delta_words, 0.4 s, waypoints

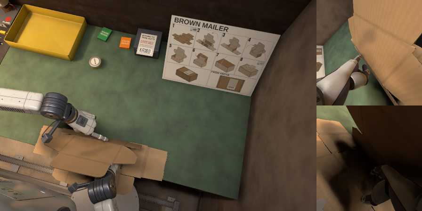R -192 971 76, 1 100 -6, -11 6 99, 66, tips 15 15 126, 20 97 125, 4 95 125, -13 97 122, -28 97 106. L -292 914 212, -28 95 10, -90 -30 31, 0, tips 27 -84 88, 22 -147 92, 5 -40 64, -10 -38 59, -21 -38 54. Base. Camera 1871, 1 94 33, 100 -1 0

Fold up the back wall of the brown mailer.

R right 1 down 10 near 5 tipnear 2 open 1t500500500i501499500m500504501r500500500l500500500 L right 4 down 3 near 9 ccw 2t500500500i514510511m500500500r500500500l500500500 B500500500
